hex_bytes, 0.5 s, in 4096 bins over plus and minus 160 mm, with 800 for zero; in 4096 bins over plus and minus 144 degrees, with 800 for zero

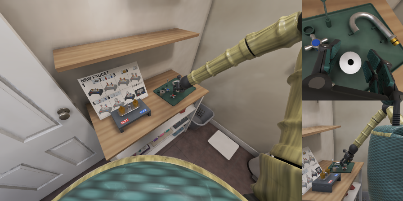R 237 564 694, 1 76 65, 100 -1 -1, 62. Base. Head 3 46. Camera 616, 0 72 70, 100 0 0

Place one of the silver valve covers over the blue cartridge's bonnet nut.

7D67F582B7FC800806A18800800800800800
